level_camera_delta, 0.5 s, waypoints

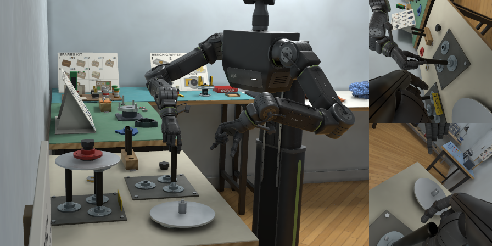R -25 493 1801, 0 100 -1, 21 -1 -98, 10, tips 3 24 106, 24 55 106, 5 38 58, -8 35 52, -18 34 47. L 132 448 1637, -46 82 -35, 60 0 -80, 61, tips 13 11 103, 13 -89 104, 5 -37 63, -8 -34 56, -18 -33 50. Base. Camera 649, 0 21 98, 100 -2 0

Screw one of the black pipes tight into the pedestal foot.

R500500500500500500490t509513499i496486497r500500499l500500500 L500500500500500500501t500500500i500500500m500500500r499500500l500500500 B500500500
